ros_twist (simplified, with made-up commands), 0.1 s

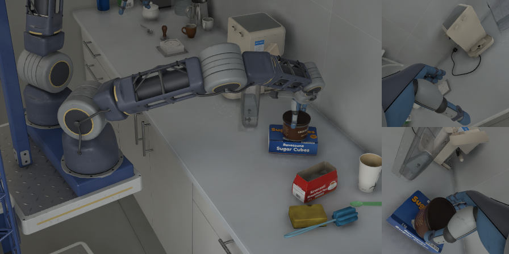R 802 -250 110, -4 3 -100, 69 72 -1, 79, tips 15 2 104, 18 93 102, 5 94 105, -11 90 102. L 599 340 300, 0 0 -100, -100 0 0, 81, tips 13 10 103, 18 -89 104, 3 -89 105, -11 -90 102. Camera -298 -1358 1067, 46 70 -54, 83 -55 0

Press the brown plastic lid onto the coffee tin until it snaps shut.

right_twist: {linear: {x: 0.017, y: 0.012, z: -0.001}, angular: {x: 0.00, y: 0.00, z: 0.00}}
right_gripper: {position: 0.064}
right_thumb: {thumb_x: 0.000, thumb_y: 0.000, thumb_z: 0.000}
right_index: {index_x: 0.000, index_y: 0.000, index_z: 0.000}
right_middle: {middle_x: 0.000, middle_y: 0.000, middle_z: 0.000}
right_ring: {ring_x: 0.000, ring_y: 0.000, ring_z: 0.000}
left_twist: {linear: {x: 0.000, y: 0.000, z: 0.000}, angular: {x: 0.00, y: 0.00, z: 0.00}}
left_gripper: {position: 0.081}
left_thumb: {thumb_x: 0.000, thumb_y: 0.000, thumb_z: 0.000}
left_index: {index_x: 0.000, index_y: 0.000, index_z: 0.000}
left_middle: {middle_x: 0.000, middle_y: 0.000, middle_z: 0.000}
left_ring: {ring_x: 0.000, ring_y: 0.000, ring_z: 0.000}
